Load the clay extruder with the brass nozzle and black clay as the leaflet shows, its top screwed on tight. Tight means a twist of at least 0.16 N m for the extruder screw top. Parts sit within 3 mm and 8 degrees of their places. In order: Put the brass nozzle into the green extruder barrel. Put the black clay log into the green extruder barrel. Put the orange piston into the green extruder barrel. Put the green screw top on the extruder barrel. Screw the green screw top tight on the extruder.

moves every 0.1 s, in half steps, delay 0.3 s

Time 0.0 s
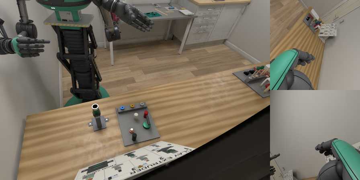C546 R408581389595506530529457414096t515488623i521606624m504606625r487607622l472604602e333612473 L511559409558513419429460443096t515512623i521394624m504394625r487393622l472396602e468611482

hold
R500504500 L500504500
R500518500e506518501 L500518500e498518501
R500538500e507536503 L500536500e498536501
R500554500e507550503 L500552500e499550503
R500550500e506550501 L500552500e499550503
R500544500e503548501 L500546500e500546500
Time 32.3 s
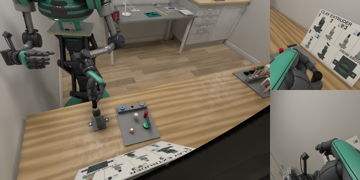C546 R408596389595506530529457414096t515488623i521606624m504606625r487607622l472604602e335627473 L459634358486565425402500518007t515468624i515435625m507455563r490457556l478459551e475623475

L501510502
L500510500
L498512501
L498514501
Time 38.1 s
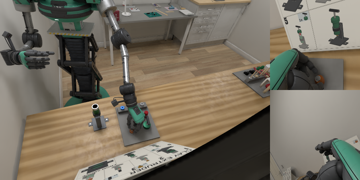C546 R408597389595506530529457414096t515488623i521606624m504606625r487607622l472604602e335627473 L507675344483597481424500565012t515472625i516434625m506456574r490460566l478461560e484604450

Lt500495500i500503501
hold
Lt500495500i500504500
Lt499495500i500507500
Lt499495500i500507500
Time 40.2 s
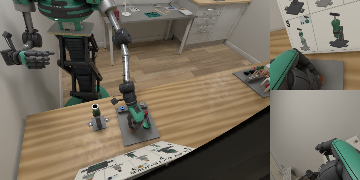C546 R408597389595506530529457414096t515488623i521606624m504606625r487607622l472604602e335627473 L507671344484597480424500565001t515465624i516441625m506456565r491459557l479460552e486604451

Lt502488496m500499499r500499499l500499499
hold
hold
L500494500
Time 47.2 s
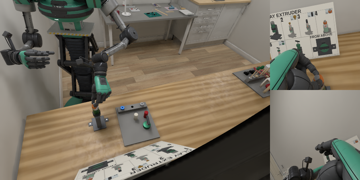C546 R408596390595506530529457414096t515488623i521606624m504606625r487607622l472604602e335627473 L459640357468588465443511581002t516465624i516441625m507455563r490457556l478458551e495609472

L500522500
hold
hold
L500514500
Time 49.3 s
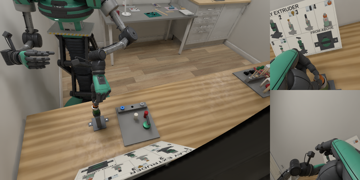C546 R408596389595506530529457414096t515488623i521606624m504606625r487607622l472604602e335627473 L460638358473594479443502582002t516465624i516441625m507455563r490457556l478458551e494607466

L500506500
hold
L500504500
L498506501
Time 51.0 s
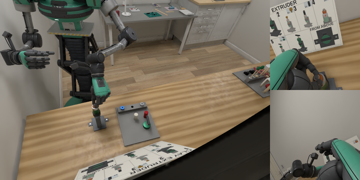C546 R408596389595506530529457414096t515488623i521606624m504606625r487607622l472604602e335627473 L460642357474595481442501582003t516465624i516441625m507455563r490457556l478458551e493607464

L500496500500498500500t500508500i499492499m500502503r500502503l500501503
Lm500501503r500503504
Li500495500m500501507r500502506l501502506
L500498500m500500506l500501504
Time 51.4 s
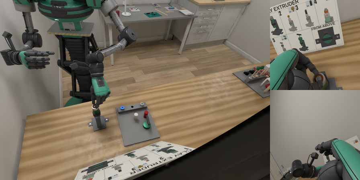C546 R408597389595506530529457414096t515488623i521606624m504606625r487607622l472604602e335627473 L460642357475595480440501580007t515469624i516438626m507455563r490457556l478458551e493608464

Lm500500506l500500503
Lm500500505r500500502l500500502
L502496499t499506500i499494500m500500502r500500502
L504492499t499512500i499489500m500500502r500500502
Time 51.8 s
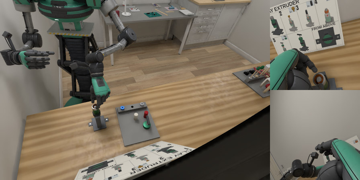C546 R408597389595506530529457414096t515488623i521606624m504606625r487607622l472604602e335627473 L460642357475595480440501580016t515475624i515431625m507457569r490460562l478460556e493608464

L519490499501504497500t500516500i500484500r500500502l501500501
L542488498502508496500t500516500i500484500
L569492494504512492500
L589500493505516489500l500501501
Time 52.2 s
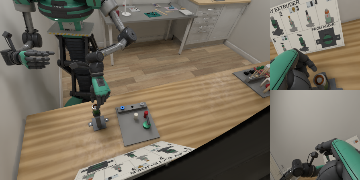C546 R408597389595506530529457414096t515488623i521606624m504606625r487607622l472604602e335627473 L460641357475595480440501580028t515483624i515423625m507457574r490460565l478460558e494607464

L601508492507518488500i500499500
L605514491505520487500
L604518493505522487500
L604520493505522487500
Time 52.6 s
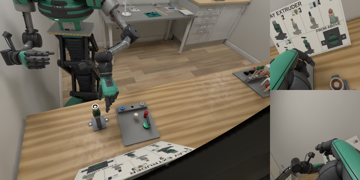C546 R408596389595506530529457414096t515488623i521606624m504606625r487607622l472604602e335627473 L473640356479596484447502585047t515496624i515410625m507457574r490460566l479461559e498603465

L603522491505520487500
L603524491505520487500
L599528493507522486500
L599530493506522484500
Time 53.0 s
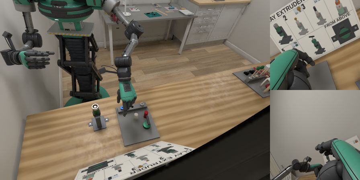C546 R408597389595506530529457414096t515488623i521606624m504606625r487607622l472604602e335627473 L495644355486599492461502592048t515496624i515410626m507457574r490460566l479461560e504597466

L588532494504518488500
L574530496503514491500
L551524497502510492500
L528516498
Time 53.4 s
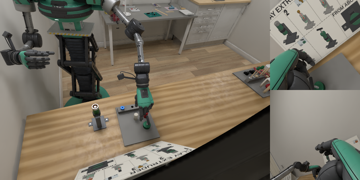C546 R408597389595506530529457414096t515488623i521606624m504606625r487607622l472604602e335627473 L516649353495600498475500597048t515496624i515410626m507457574r490460566l479461560e503594461

L511510498
hold
hold
hold
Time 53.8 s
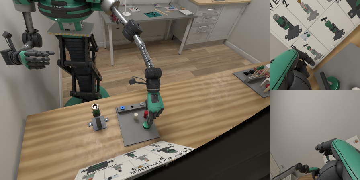C546 R408597389595506530529457414096t515488623i521606624m504606625r487607622l472604602e335627473 L528655353500600500483500598048t515496624i515410626m507457574r490460566l479461560e500592455

L499504503t500497500i500501500
L498508501t500492500i500506500m500500499r500500499l500499499
L498520501500502500500t500498500i500501500m499500500r500500501l500499500
L497530499i500501500r500500501
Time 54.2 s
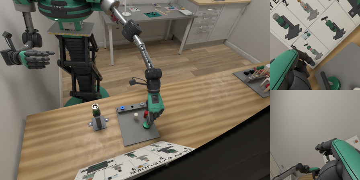C546 R408597389595506530529457414096t515488623i521606624m504606625r487607622l472604602e335627473 L529655352500600500483500598048t515496624i515410626m507457574r490460566l479461560e500592455

L497538499500502500500i500499500
L498536501
L498526501
L500512500
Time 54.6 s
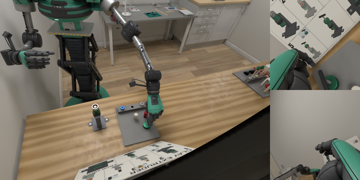C546 R408596389595506530529457414096t515488623i521606624m504606625r487607622l472604602e335627473 L528659353500600500483500599043t515493624i515412626m506457574r490460566l478460560e498593454

L500504500
hold
hold
Lt500496500i500502500
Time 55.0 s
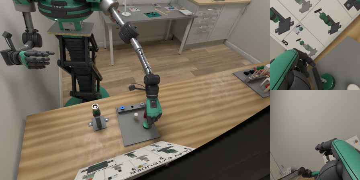C546 R408597389595506530529457414096t515488623i521606624m504606625r487607622l472604602e335627473 L528665353500600500484500599044t515494624i515412626m506457574r490460566l478460560e496594452

Lt500494500i500504500
Li500504500
Lt500495500i500504500
Li500504500
Lt500496500i500505500
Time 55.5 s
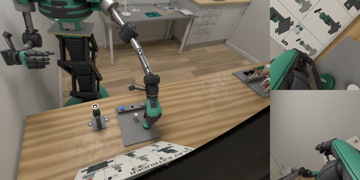C546 R408597389595506530529457414096t515488623i521606624m504606625r487607622l472604602e335627473 L528665353500600500484500599040t515491624i515414626m506457574r490460566l478460560e496594452

Lt500501500i500501500
Lt501494500i501506500m501500499r500500499l501500499
Lt501486499i501514499m501500497r500500497l500500497
Lt502479497i502520497l501500497
Lm500500497r500500497
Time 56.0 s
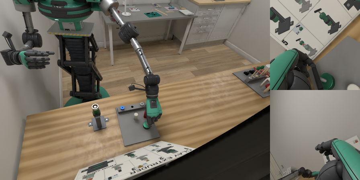C546 R408597389595506530529457414096t515488623i521606624m504606625r487607622l472604602e335627473 L528665353500600500484500599035t515488624i515418626m506457574r490460566l478460560e496594452

Lt502478496i502521496m500500497r500500497l501499498
L500498500t501478496m500500497r500500497l500500498
L500496500m500500497r500500497l500500498
L500492500m500500497r500500497l500500498
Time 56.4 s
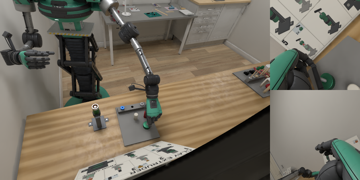C546 R408597389595506530529457414096t515488623i521606624m504606625r487607622l472604602e335627473 L528665353500600500484500599032t515485624i515420626m507456571r490460563l479460557e496594452

L500482500
L500474500m500500497r500499497l500499498
L500470500
L500472500
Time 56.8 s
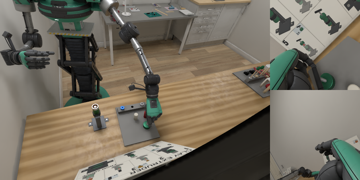C546 R408597389595506530529457414096t515488623i521606624m504606625r487607622l472604602e335627473 L528664353500600500484500599032t515485624i515420626m507456567r490460559l479460554e496594452

L498480501m500499498r499499499l500499499
L501488502
hold
L500496500500502500500r500499499l500500499
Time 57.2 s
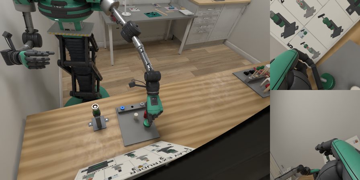C546 R408597389595506530529457414096t515488623i521606624m504606625r487607622l472604602e335627473 L528659352500600500484500599032t515485624i515420626m507456564r490459557l479459552e498593454

hold
hold
L497494499
L494488499500502500500
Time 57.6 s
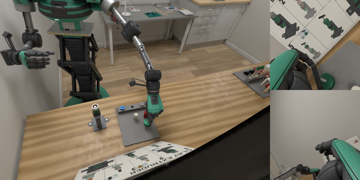C546 R408597389595506530529457414096t515488623i521606624m504606625r487607622l472604602e335627473 L528658353500600500485500599032t515485624i515420626m507455563r490458556l478458551e499593455

L484476498500510500500
L472466497500518500500e514488507
L454456497500530500500
L439452496501540502500
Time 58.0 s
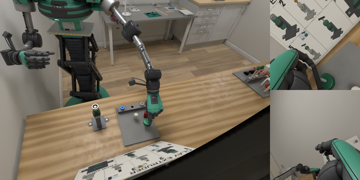C546 R408597389595506530529457414096t515488623i521606624m504606625r487607622l472604602e335627473 L527656352500600500486500599032t515485624i515420626m507455563r490458556l478458551e499593455

L431454494501546502500
L428456493500548500500
L425458493500548500500
L425460493501548502500
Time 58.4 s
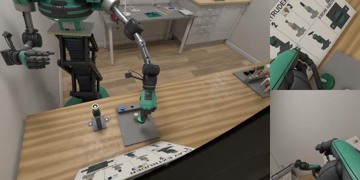C546 R408596389595506530529457414096t515488623i521606624m504606625r487607622l472604602e335627473 L517647352500600500509500600032t515485624i515420626m507455563r490458556l478458551e502591456

L423462494501548502500
L423462494501548502500
L423464494501548502500
L422464492501548502500
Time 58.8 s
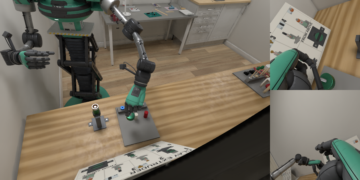C546 R408597389595506530529457414096t515488623i521606624m504606625r487607622l472604602e335627473 L500638350501600500546500589032t515485624i515420626m507455563r490458556l478458551e500589452

L422466492501548502500
L422468492500548500500
L422470495500546500500
L425472496501544502500
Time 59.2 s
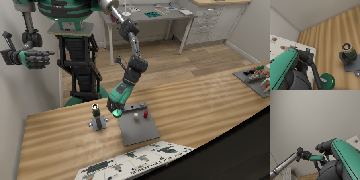C546 R408597389595506530529457414096t515488623i521606624m504606625r487607622l472604602e335627473 L486632349501600500571499570032t515485624i515420626m507455563r490458556l478458551e496588447

L433478494501536502500
L445484494500524500500
L464492498500514500500
L483498500
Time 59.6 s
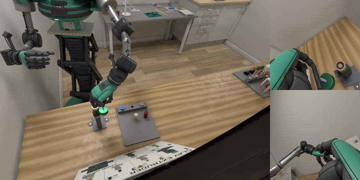C546 R408597389595506530529457414096t515488623i521606624m504606625r487607622l472604602e335627473 L470626348500600500590500544032t515485624i515420626m507455563r490458556l478458551e488584438

hold
L500500500
Lt503478496r500499500
hold
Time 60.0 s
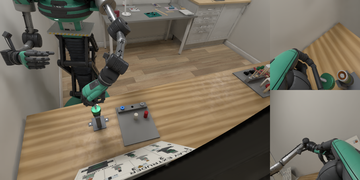C546 R408597389595506530529457414096t515488623i521606624m504606625r487607622l472604602e335627473 L463625347500600500594500535032t515485624i515420626m507455563r490458556l478458551e483582434

hold
L498500504
L497500509
L493500519
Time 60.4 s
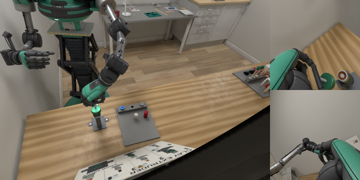C546 R408597389595506530529457414096t515488623i521606624m504606625r487607622l472604602e335627473 L463625347500600500593500535032t516485624i515420626m507455563r490457556l478458551e483582434

L489500527
L488500532
L486502533t501479496e528516527
L489508529
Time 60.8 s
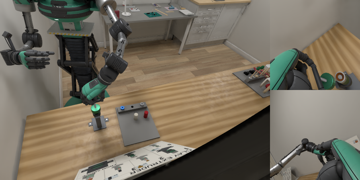C546 R408597389595506530529457414096t515488623i521606624m504606625r487607622l472604602e335627473 L462625349500600500593500536032t516485624i515420626m507455563r490457556l478458551e485584436

L491516523
L495516513
L498510504
L500506500
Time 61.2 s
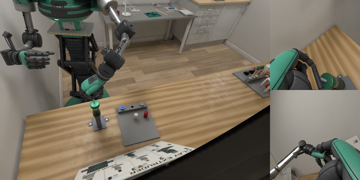C546 R408597389595506530529457414096t515488623i521606624m504606625r487607622l472604602e335627473 L460627356500600500593500536032t516485624i515420626m507455563r490457556l478458551e490588442

L500506500
L498506501
L498504501
L500504500t500479496
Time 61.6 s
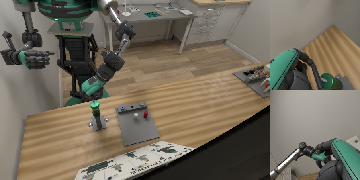C546 R408597389595506530529457414096t515488623i521606624m504606625r487607622l472604602e335627473 L459629357500600500593500536032t516485624i515420626m507455563r490457556l478458551e491590444

L501504502
hold
L500502500
hold
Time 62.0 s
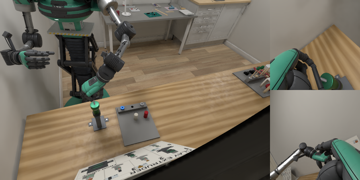C546 R408597389595506530529457414096t515488623i521606624m504606625r487607622l472604602e335627473 L459630357500600500593500536032t515485624i515420626m507455563r490457556l478458551e491590444

hold
hold
L500502500
L498504501
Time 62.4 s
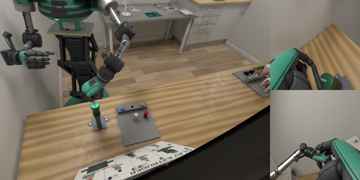C546 R408597389595506530529457414096t515488623i521606624m504606625r487607622l472604602e335627473 L459631357500600500593500536032t515485624i515420626m507455563r490457556l478458551e491591444

L498506501
L500504500500502500500
L500502500500514500500
L500502500500528500500
L500502500500536500500
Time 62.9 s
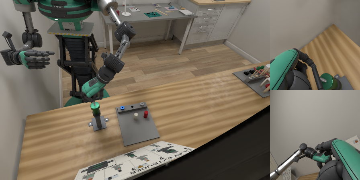C546 R408597389595506530529457414096t515488623i521606624m504606625r487607622l472604602e335627473 L459631357500600500593500536033t515486624i515421625m507455563r490457556l478458551e491591444

L500502500502534499500t501484498i502516498
L498502501502522499500t500494500i500505500
Lt500501500i500499500
L500502500500502500500t500501500i500499500
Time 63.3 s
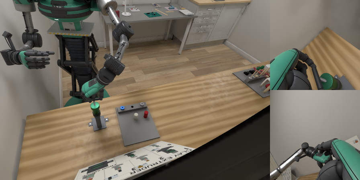C546 R408596389595506530529457414096t515488623i521606624m504606625r487607622l472604602e335627473 L459632357500600500598500520032t515486624i515420625m507455563r490457556l478458551e487589440

Lt500501500i500498500
Lt500502500i500498500
Lt500506500i500494500m500500502r500501501l500501501
Lt500509500i500492500m500501506r500500503
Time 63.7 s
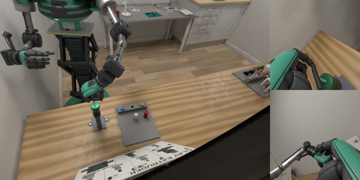C546 R408597389595506530529457414096t515488623i521606624m504606625r487607622l472604602e335627473 L459632357500600500600500510036t515488624i515419626m507455563r490457556l478458551e485587438

Lt500507500r500501505l501502505
Lm500500506r500503505l501501504
L501498497m500500506r500502505l501502504
L508498483r500501505l500501504
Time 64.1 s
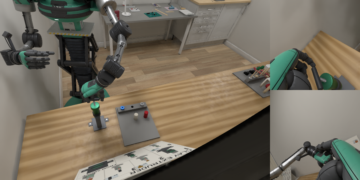C546 R408597389595506530529457414096t515488623i521606624m504606625r487607622l472604602e335627473 L459632357500600500600500510044t515493624i515413626m507456565r490457557l478459551e485587438

L514498471l500500504
L524500474
L531502489
L529504504
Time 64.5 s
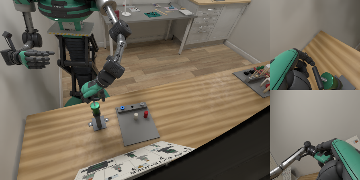C546 R408596389595506530529457414096t515488623i521606624m504606625r487607622l472604602e335627473 L460632355500600500600500510049t515497624i515410626m507456573r490460565l478461558e482584434

L520502515
L506502520
L495500521m500500501
L492500527
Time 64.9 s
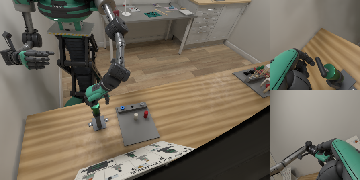C546 R408597389595506530529457414096t515488623i521606624m504606625r487607622l472604602e335627473 L465632352500600500600500510049t515497624i515410626m507456574r490460566l478461559e481582433

L498500536
L510500537
L523500530
L534500518
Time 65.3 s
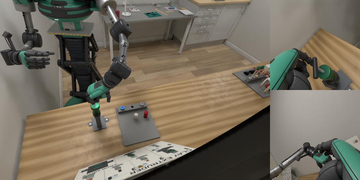C546 R408597389595506530529457414096t515488623i521606624m504606625r487607622l472604602e335627473 L465633357500600500599500510049t515497624i514410625m507456574r490460566l478461559e486586438

L537500504i501503500
L535500488i501504500
L529500475i501505500
L516500467
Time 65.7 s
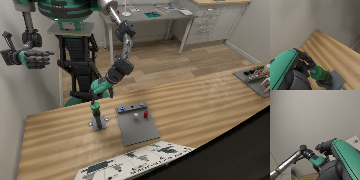C546 R408596389595506530529457414096t515488623i521606624m504606625r487607622l472604602e335627473 L469633363501600500599499510051t515497624i515407625m507456575r490460566l478461559e491589443

L504500463i499504501
L489500466
L475498471i498500500
L466500482
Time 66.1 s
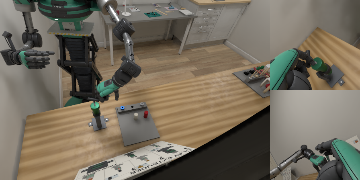C546 R408596390595506530529457414096t515488623i521606624m504606625r487607622l472604602e335627473 L475633359500600500600500510049t515497624i517410625m507456575r490460566l478461559e488584439

L462500494i498496499
L463502510i498494499
L470502523i499493499
L482502534i500494500
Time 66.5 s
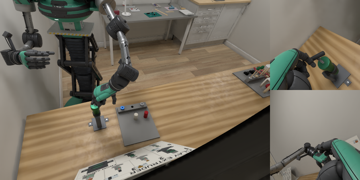C546 R408597389595506530529457414096t515488623i521606624m504606625r487607622l472604602e335627473 L471633353500600500600500510046t515497624i516415626m507456575r490460566l478461559e481580432

L495500539i501495500e541524540
L510500537i502497500
L523500530
L533500516i502502501
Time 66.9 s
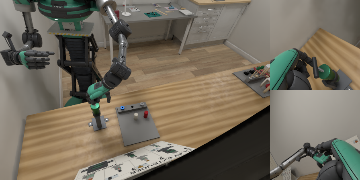C546 R408597389595506530529457414096t515488623i521606624m504606625r487607622l472604602e335627473 L465633357501600500599499510049t515497624i513410625m507456575r490460566l478461559e485586438

L538500503i502504501
L535500488i501506501
L530500477i500507501
L516500467i499507501
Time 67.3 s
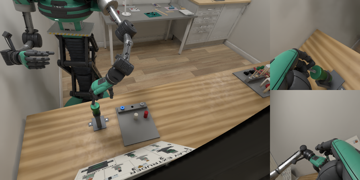C546 R408596389595506530529457414096t515488623i521606624m504606625r487607622l472604602e335627473 L470633363501600500599499510052t515497624i515404625m507456575r490460566l478461559e492588443

L503498462i499506500
L486498466
L475500471i498501500
L466500482i498498500
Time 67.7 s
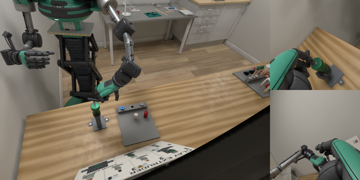C546 R408596390595506530529457414096t515488623i521606624m504606625r487607622l472604602e335627473 L475634359500600500600500510049t515497624i517409626m507456575r490460566l478461559e488584439

L461500495i498496500
L465502512i499494499
L471502525i499493499
L484502533i500494499
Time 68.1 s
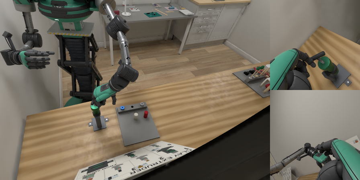C546 R408597389595506530529457414096t515488623i521606624m504606625r487607622l472604602e335627473 L470633353500600500600500510046t515497624i515416626m507456575r490460566l478461559e482581433

L495500539i501495500
L513500537
L525500529i502500500
L535500515i502502500
